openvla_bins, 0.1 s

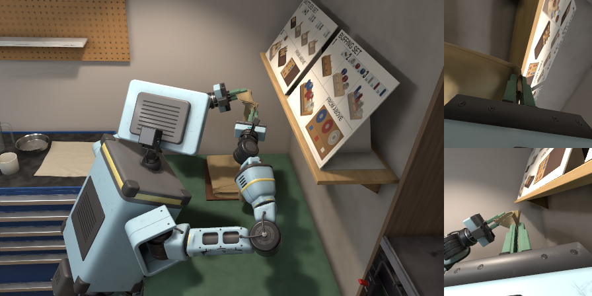R 123 -131 1487, 20 -70 69, 98 14 -14, 5. L 94 -231 1606, 97 -23 -8, -24 -79 -57, 8. Base. Camera 1241, 4 -83 -56

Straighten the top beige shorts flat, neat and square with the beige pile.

128 128 128 128 128 128 0 128 128 128 128 128 128 26 128 128 128
